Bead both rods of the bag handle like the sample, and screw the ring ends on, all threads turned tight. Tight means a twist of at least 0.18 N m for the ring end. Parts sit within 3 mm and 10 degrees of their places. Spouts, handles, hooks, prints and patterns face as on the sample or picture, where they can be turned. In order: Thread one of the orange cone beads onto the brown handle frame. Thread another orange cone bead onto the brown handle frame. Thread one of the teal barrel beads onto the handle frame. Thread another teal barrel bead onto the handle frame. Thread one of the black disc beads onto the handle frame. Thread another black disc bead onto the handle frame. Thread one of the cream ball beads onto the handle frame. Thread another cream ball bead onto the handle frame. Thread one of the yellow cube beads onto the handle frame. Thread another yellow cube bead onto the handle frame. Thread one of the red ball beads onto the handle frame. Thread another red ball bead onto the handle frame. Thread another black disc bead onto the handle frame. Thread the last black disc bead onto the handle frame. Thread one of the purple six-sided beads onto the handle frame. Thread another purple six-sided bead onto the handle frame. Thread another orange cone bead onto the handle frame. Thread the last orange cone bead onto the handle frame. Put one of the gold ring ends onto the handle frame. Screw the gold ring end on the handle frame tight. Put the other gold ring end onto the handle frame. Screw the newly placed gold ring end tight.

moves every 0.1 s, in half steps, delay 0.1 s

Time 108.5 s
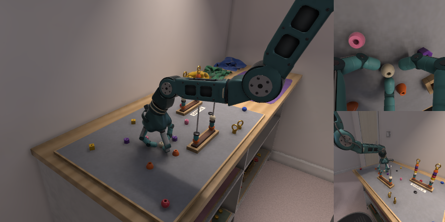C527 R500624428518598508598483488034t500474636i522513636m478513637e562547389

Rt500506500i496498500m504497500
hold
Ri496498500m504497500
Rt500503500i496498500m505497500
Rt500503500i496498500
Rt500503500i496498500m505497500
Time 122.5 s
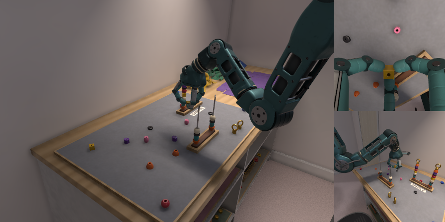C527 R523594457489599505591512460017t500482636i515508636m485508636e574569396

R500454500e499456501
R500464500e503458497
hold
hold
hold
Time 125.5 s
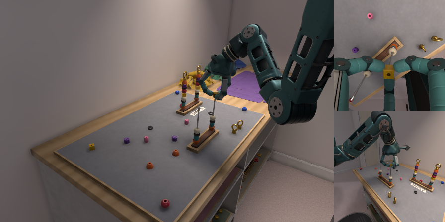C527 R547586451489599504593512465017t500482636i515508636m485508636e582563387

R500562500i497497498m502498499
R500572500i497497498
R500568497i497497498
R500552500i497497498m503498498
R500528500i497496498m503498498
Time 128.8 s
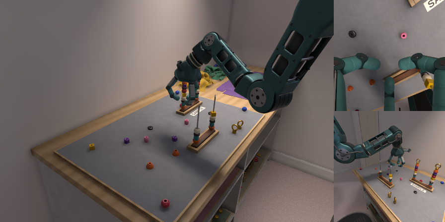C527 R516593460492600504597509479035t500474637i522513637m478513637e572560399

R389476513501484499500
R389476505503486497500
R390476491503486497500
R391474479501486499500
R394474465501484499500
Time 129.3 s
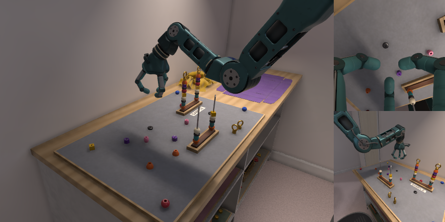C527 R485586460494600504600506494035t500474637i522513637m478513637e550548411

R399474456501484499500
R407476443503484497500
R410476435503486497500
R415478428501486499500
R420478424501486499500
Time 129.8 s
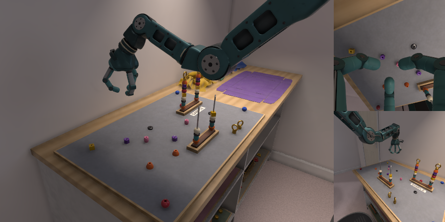C527 R463580447496600506600503507035t500474637i522513637m478513637e537541410

R420480422501484499500
R420480422501484499500
R425484425501486499500
R433490434501488499500
R455502455501490499500
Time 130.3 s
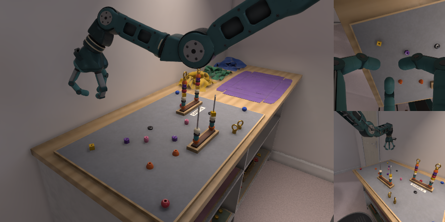C527 R442576427498600507598501520035t500474637i522513637m478513637e522531403

R479512479
R496512496500498500500
hold
R501500501
hold
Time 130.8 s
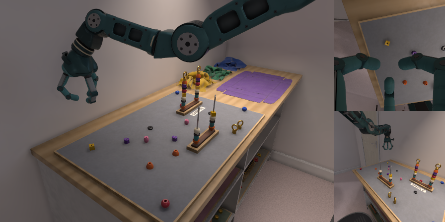C527 R438577423498600507597500523035t500474637i522513637m478513637e518526400

hold
R500508500e500506500
R500520500e500518500
R500532500e500534500
R500542500e500544500
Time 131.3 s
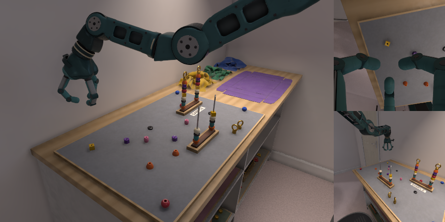C527 R438581423498600507597500523035t500474637i522513637m478513637e518530401

R500554500e500546500
R500554500e501544501
R500548500e500542500
R500540500e500542500
R500540500e500542500
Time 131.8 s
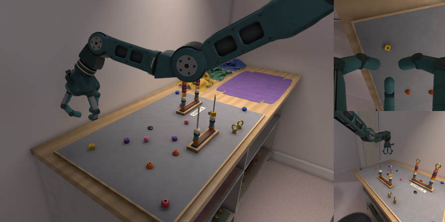C527 R438594423498600507597500523035t500474637i522513637m478513637e518541400

R500542500e500542500
R500540500e500542500
R500538500e500542500
R500542500e500542500
R500542500e500542500
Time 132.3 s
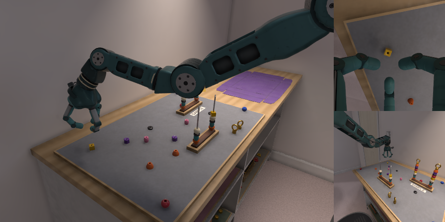C527 R438605423498600507597500523035t500474637i522513637m478513637e518552400

R500540500e500542500
R500540500e500542500
R500536500e500542500
R500524500e499536501
R500510500
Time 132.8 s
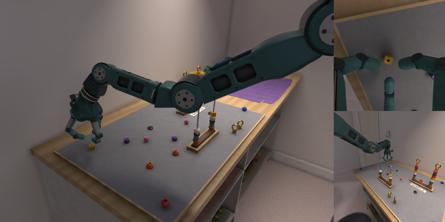C527 R438614423498600507597500523035t500474637i522513637m478513637e518563400

hold
hold
hold
hold
R500518500
R500534500
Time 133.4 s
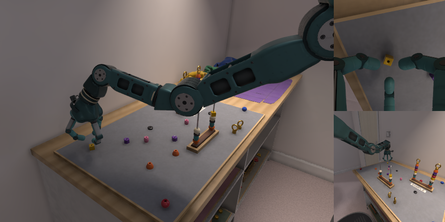C527 R438614423498600507597500523035t500474637i522513637m478513637e518563400

R500544500
R500540500
R500532500
R501520501
hold
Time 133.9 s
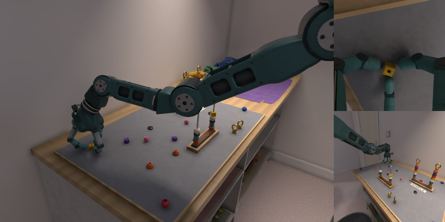C527 R438624423499600507597500523035t500474637i522513637m478513637e518563400

R500504500
hold
hold
R499502501t500504500i497498500m502499501
Rt500506500i495497500m504498501
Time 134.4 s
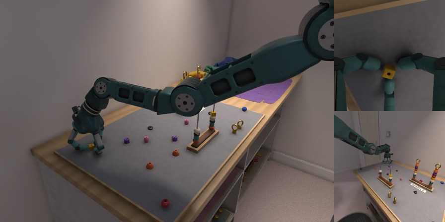C527 R438625423498600507597500523034t500474637i522513637m478513636e518563400

Rt500506500
Rt500504500i495497500m505497500
Rt500503500i495497500m505497500
Rt500503500i495497500m505497500
Rt500503500i495497500m504497500
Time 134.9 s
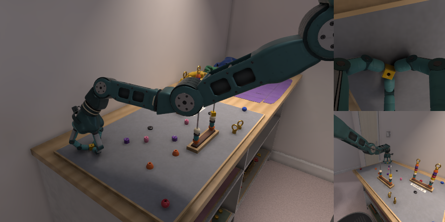C527 R438625423498600507597500523019t500482637i515509637m484510637e518563401

Rt500499500i499499499m501500500
Rt500501498i497498497m503498498
Rt500502497i495497495m505497496
R500500500m504497497
R500484500t500502499i496498498
R503468503
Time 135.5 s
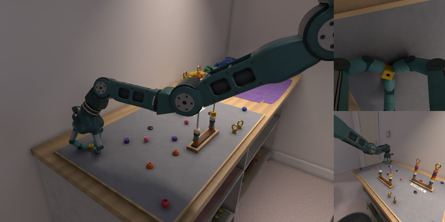C527 R438625423499600507597500523017t500483635i514508636m484509636e518564400

R509456516500504500500
R518452535499510499500
R528444556497516500500
R535436570500518500500
R539436577500518500500
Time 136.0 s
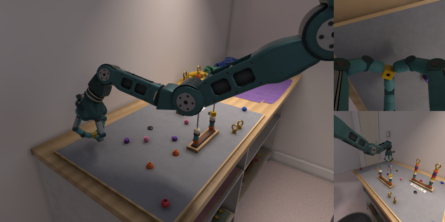C527 R442612431499600506599500515017t500483636i514508636m484509636e521564405

R542434578500520500500
R545434575500520500500
R550434571501520499500
R556434566500518497500
R562434560499518499500
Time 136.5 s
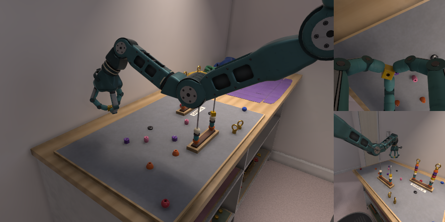C527 R454595451500600507600501498017t500483636i514508636m484509636e524562415

R566432554500520500500
R571432547500520500500
R577434539500520497500
R580436533500520497500
R582438529499520499500
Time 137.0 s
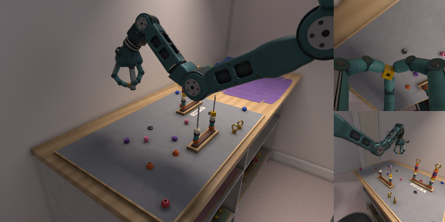C527 R471579462501600507598501482017t500483636i514508636m484509636e529561422

R582438529500518500500
R576446526500516497500
R567458521500516497500
R542482514499512499500
R521502508
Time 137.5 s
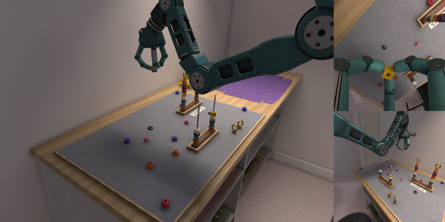C527 R492564470502600507594500465017t500483636i514508636m484509636e535559431

R506510500499502499500
R500506500
hold
hold
B500500501
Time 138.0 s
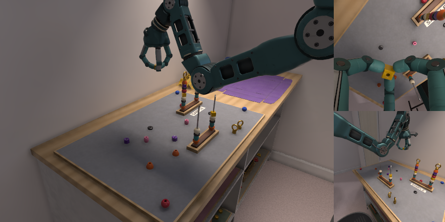C527 R493565470503600506593500464017t500483636i514508636m484509636e536560431

B500500505
B500500514
B500500525
B499500536
R497500497 B499500546
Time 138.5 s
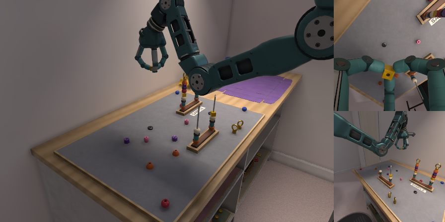C527 R487565463502600506595500470017t500483636i514508636m484509636e532560426

B499500554
B499500562
R499500499t500501500i496497497m504497497 B499500568
B499500574
B499500578
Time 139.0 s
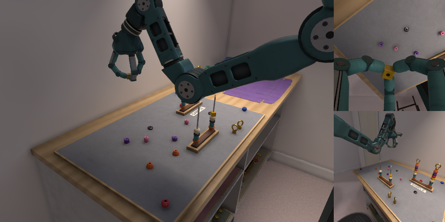C527 R470565438501600506599500489018t500482636i514508636m484509636e522560413

Rm504497497 B499500582
Rm504497497 B499500584
Ri497497498m504497497 B499500585
Ri497497498m504496497 B499500583
Ri497497498m504496497 B499500581
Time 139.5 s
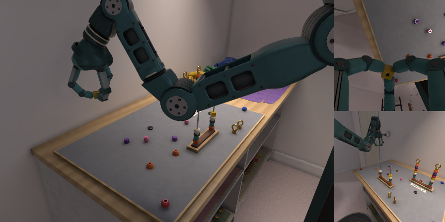C527 R453565391499600506598500522018t500482636i514508636m484509636e511560382

Rt500502499i497497498m504496497 B499500578
Ri497497498m504496497 B499500573
Ri497497498m504496497 B499500566
Ri497497498m504496497 B499500559
Ri497497498m504496497 B500500551
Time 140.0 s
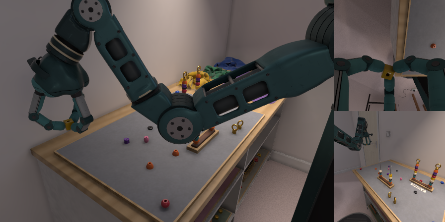C527 R452565356498600506590500544017t500482636i514508636m484509636e509560362

Ri497497498m504496497 B500500542
R500500503i497497498m504496497 B500500532
Ri497497498m504496497 B499500522
Ri497497498m504496497 B500500511
R500500503i497497498m504496497 B496500501
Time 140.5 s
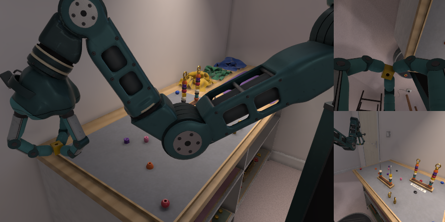C527 R454565337497600506583500555017t500482636i514508636m484509636e511560349

R500500503i497497498m503496497 B488500491
Ri497497498m503496497 B474500481
Ri497497498m503496497 B462501472
R510492505i497497498m503496497 B451501465
R508494506i497497498m503496497 B443502460
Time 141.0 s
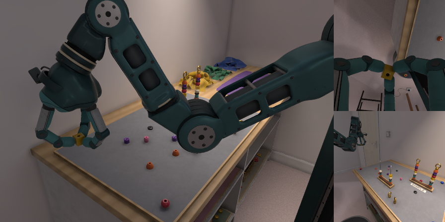C527 R466566352497600506587499550017t500482636i514508636m484509636e524560359

Ri497497498m503496497 B436502456
Ri497497498m503496497 B433503454
R501498499i497497499m503496498 B433503455
Ri497497499m503496498 B436503456
Ri497497498m503496497 B441502460
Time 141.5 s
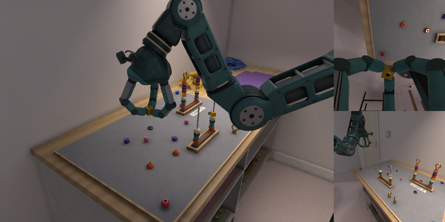C527 R500565383498600506594500535018t500482636i514508637m484509636e557560381

Ri497497497m504496497 B448502466
Ri497497497m503496497 B458501472
Ri497497498m503496498 B470501480
R495504497i497497498m503496497 B483501489
Ri497497498m503496497
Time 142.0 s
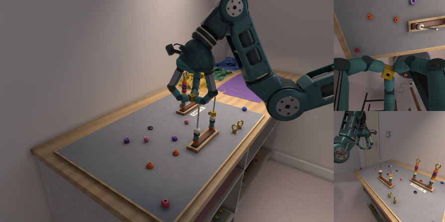C527 R521565397498600506597500526018t500482636i514508636m484509636e576560389

Ri497497498m503496497
Ri497497498m503496497
Ri497497498m503496497
Ri497497498m503496497
Rt500502498i497497498m503496497
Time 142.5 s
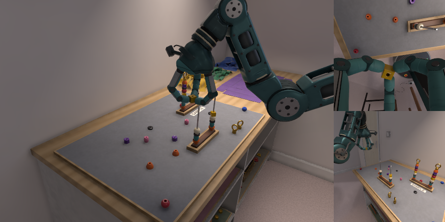C527 R520565397499600506597500526018t500482636i514508636m484509636e578560390

Ri497497498m503496497
Ri497497499m503496498
Rt500502499i497497498m503496498
Ri497497498m503496498
Ri497497498m503496498
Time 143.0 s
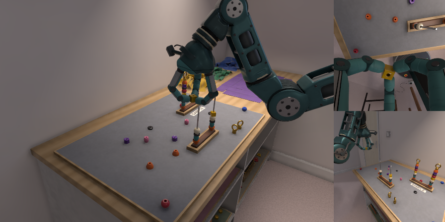C527 R520565397499600506597500526017t500483635i514508637m484509636e578560390

R502496506500502500500i497497498m503496497
R505494517500506500500i497497498m503496497
R513502545500512500500i497497498m503496497
R523512571500516500500i497497498m503496498
R527522588500520500500i497497498m503496498
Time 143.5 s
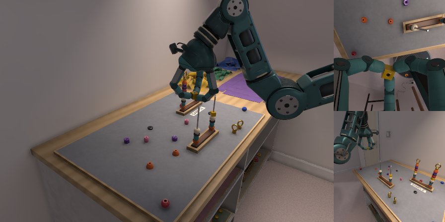C527 R523566405499600506598500519017t500483635i514508636m484509636e579561394

R530528594500522500500i497497498m503496498
R529532590500522500500i497497497m503496497
R525532579500520500500i497497497m503496497
R515530553500514500500i497497498m503496497
R507528526501508499500i497497498m503496497
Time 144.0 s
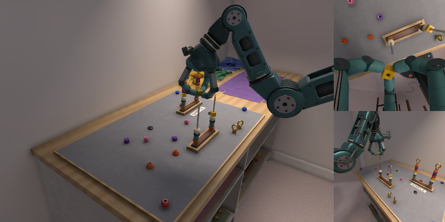C527 R529574426500600506600500501017t500483635i514508636m485509636e587565404

R504518507501504499500i497497498m503496497
Ri497497498m503496497
R499500499501500501500i497497498m503496497
Ri497497498m503496497
Ri497497498m503496497
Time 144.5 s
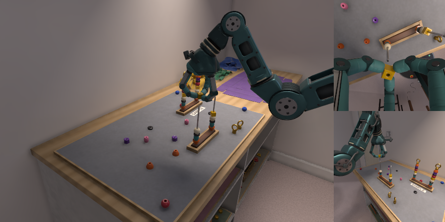C527 R530576427500600506600500500017t500483635i514508636m485509635e588567404

R500500500i497496498m503496497
R500510500500506500500i497496498m503496498
R501522501500512500500i497496498m503496498
R503528500i497496498m503496498
R501524499i497496498m503496497
R500518500i497496498m503496497
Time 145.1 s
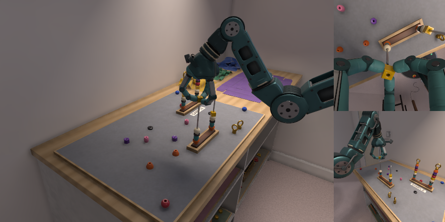C527 R530580427501600506600500494017t500483635i514508636m484509636e590570403

R500516500i497496498m503496498
R500516500t500502500i497496498m503496498
R500520500i497496498m503496498
R500530500i497496498m503496498
R500542500t500502499i497496498m503496497
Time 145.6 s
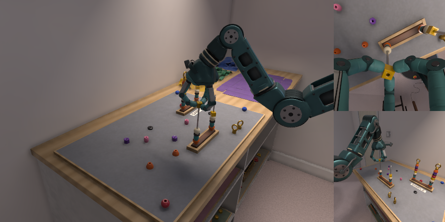C527 R530585427501600506600500494017t500483636i514508636m484509636e592572402

R500558500i497496498m503496497
R500572500i497496498m503496497
R500570500i497496498m503496498
R500556500i497496498m503496498
R500532500i497496498m503496498
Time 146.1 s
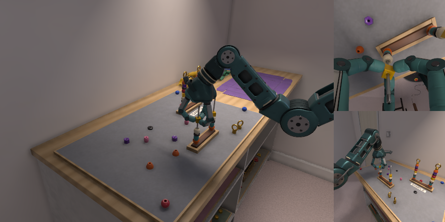C527 R530601427501600506600499494017t500483636i514508636m484509636e598579399

Ri497496498m503496497
Ri497496498m503496497
Ri497496498m503496497
Ri498497498m503497498
Rt500501499i499499499m501499499
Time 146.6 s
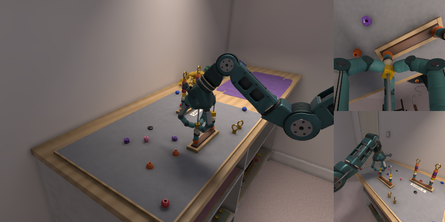C527 R530604427501600506600500494017t500483636i514508637m484509636e598580399

Rt500499500i501500500m499500500
Rm499501500
Rt500498500i502501500m498501500
Rt500497500i502501500m498501500
Rt500495500i506503500m496503500
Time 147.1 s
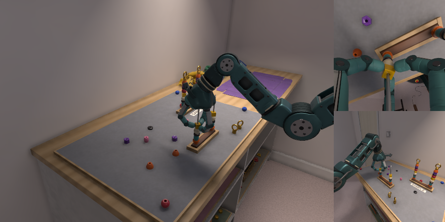C527 R530603427501600506600500494022t500481636i516509637m482510636e598580399

Rt500490501i510506500m491505500
Rt500487504i514508504m487507506
Rt500486509i516509511m484509513
Rt500486512i513507512m490506511
Rt500491509m493504508
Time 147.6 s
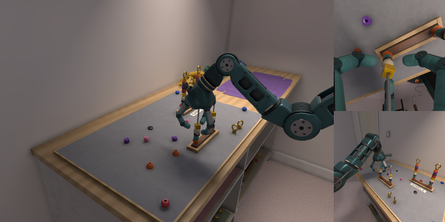C527 R530603427501600506600500494056t500465643i532518644m467519645e598580399

hold
hold
hold
Rt500499500
hold
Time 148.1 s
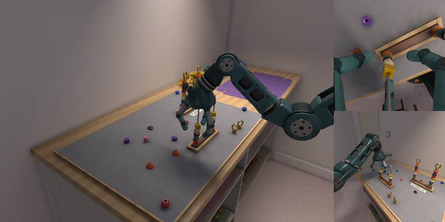C527 R530603427501600506600500494068t500458650i537521649m463521650e598580399

hold
R500496500
R500480500
R499458499499500499500
R492426494499500496500
R484400488498500494500
R481386485498498494500
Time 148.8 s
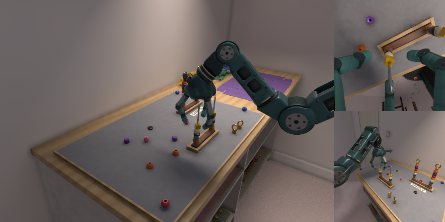C527 R528589426503600506600498495068t500458650i537521649m463521650e591572401

R481386485498498491500
R481392485498498491500
R482404486499498493500
R486440491499500496500
R493480495497500497500
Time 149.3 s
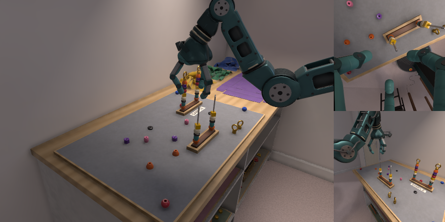C527 R524564422509600504600492496068t500458650i537521649m463521650e578554403

hold
R500504500
hold
hold
B501500500
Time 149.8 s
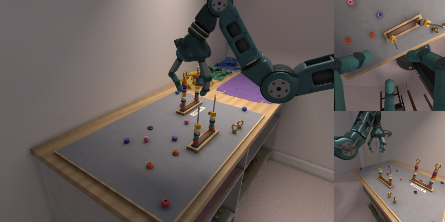C527 R524565422509600503600491496068t500458650i537521649m463521650e578553403

B504500494
B510500483
B518499466
R496502504 B526499449
B533498434
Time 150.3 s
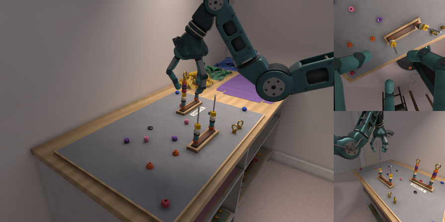C527 R521564428509600503599491492068t500458650i537521649m463521650e575554406

R497502505 B538497423
B542496415
B544495412
R501500501 B546494411
B546494413
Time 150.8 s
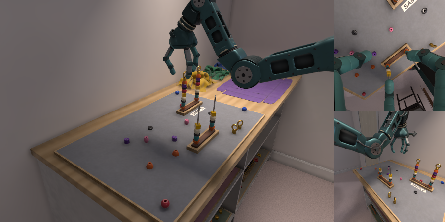C527 R519565467510600500594491467068t500458650i537521649m463521650e566553429

B544494419
B541495427
B536496438
B530496450
R500498497 B523497462
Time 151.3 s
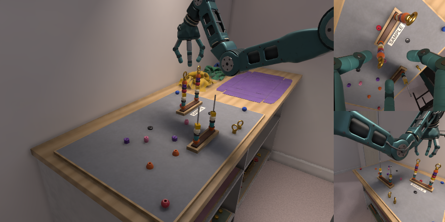C527 R529565509510600497581491442068t500458650i537521649m463521650e564553462

B516497477
R499498496 B508497491
R498498494
hold
hold
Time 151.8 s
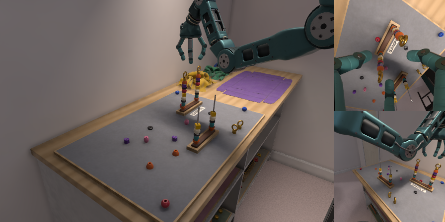C527 R530565514509600497579491439068t500458650i537521649m463521650e563553467

hold
hold
hold
hold
hold
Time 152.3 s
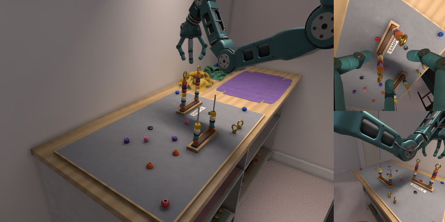C527 R530565514509600497578491439068t500458650i537521649m463521650e563553467

R493500501499500501500 B500500500
R481506503496500501500
R460530506493500501500
R446558508491498502500
R449586508490498504500
